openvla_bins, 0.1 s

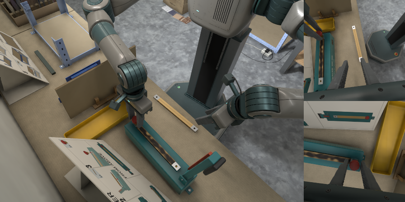R -61 72 869, -2 57 82, -68 -61 41, 39. L 182 56 793, -32 21 92, 76 -53 39, 40. Base. Camera 862, 2 -57 -82

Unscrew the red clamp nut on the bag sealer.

128 128 128 127 153 163 78 128 128 128 128 128 128 80 128 128 128
